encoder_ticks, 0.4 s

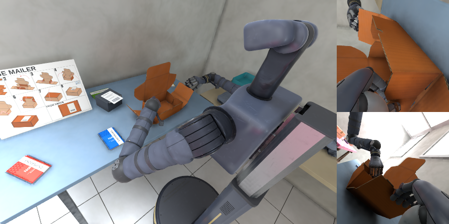R joints 34 47 -27 59 135 -87 -106, 541 -298 82, 22 69 -70, -5 72 69, 61, tips 15 9 124, 21 85 125, 4 85 125, -13 85 121, -28 87 109. L joints 29 33 -47 116 29 -57 -36, 530 67 52, 65 11 -75, -17 99 0, 0, tips 15 -40 123, 20 -52 126, 3 -52 124, -12 -52 122, -28 -50 109. Torso joints 668. Base. Camera -71 521 703, 52 -55 -65, -62 -77 15
2438,2580,1746,2723,3581,1055,847,61,15,9,124,21,85,125,4,85,125,-13,85,121,-28,87,109,2374,2420,1518,3371,2383,1395,1634,0,15,-40,123,20,-52,126,3,-52,124,-12,-52,122,-28,-50,109,668,0,0,2048

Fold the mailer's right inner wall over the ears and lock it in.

2465,2567,1734,2761,3552,1084,884,61,14,9,124,21,85,125,4,85,125,-13,86,121,-28,87,110,2374,2418,1516,3360,2390,1397,1633,0,22,-74,105,19,-26,112,4,-47,122,-12,-48,120,-28,-51,110,668,0,0,2048
